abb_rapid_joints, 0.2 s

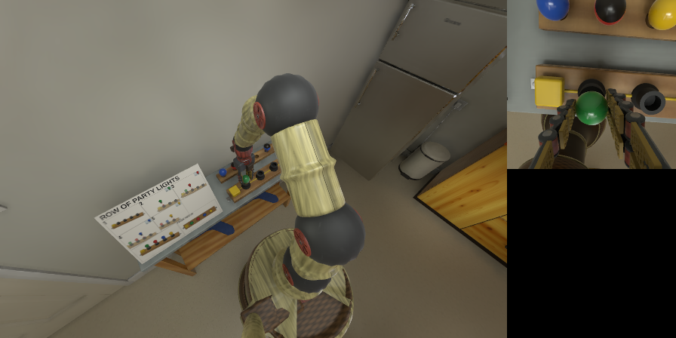R joints 3 8 39 102 0 31 160, 505 -24 108, 0 0 -100, 29 -96 0, 42. Torso joints 263. Camera 40 160 923, 50 -25 -83, -44 -90 0
MoveAbsJ [3.1,8.0,38.7,101.9,0.3,31.4,159.8], vmax, fine, tool0;
g_MoveTo 42.3;
Set_torso [262.8];

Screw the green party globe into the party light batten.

MoveAbsJ [3.1,8.1,38.7,101.8,0.2,31.4,159.6], vmax, fine, tool0;
g_MoveTo 55.5;
